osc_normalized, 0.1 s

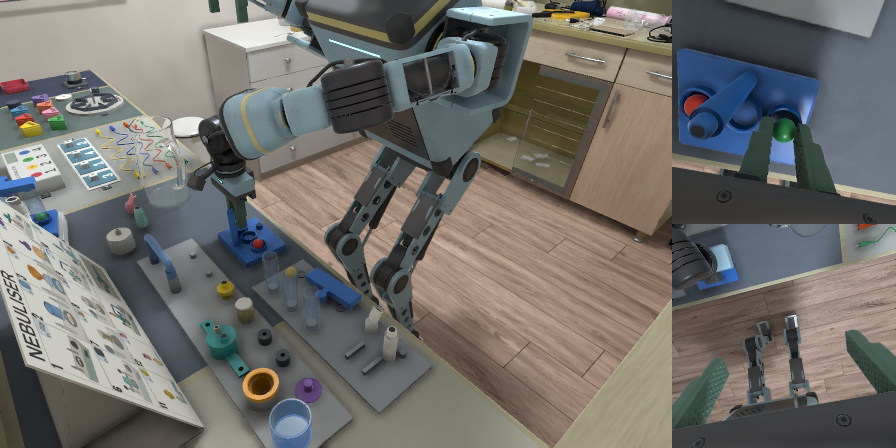R 396 -136 434, 0 0 -100, 0 -100 0, 110. L 511 16 47, 0 2 -100, 0 -100 -2, 21. Base. Camera 835 755 613, -51 -62 -60, -78 63 0

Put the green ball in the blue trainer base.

[0.000, 0.000, 0.000, 0.000, 0.000, 0.000, -1.00, -0.002, -0.003, -0.008, 0.000, 0.000, 0.000, 0.66, 0.000, 0.000, 0.000]
